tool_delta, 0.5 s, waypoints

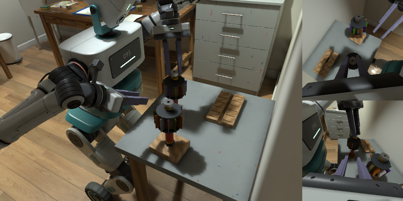R -71 469 621, 60 54 59, 70 -1 -71, 36. L 55 445 740, 5 90 -42, -99 0 -11, 29. Base. Camera 652, -4 61 79, 100 7 0

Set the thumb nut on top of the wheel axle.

R501500500500500500500 L499502502479499544471 B500500500
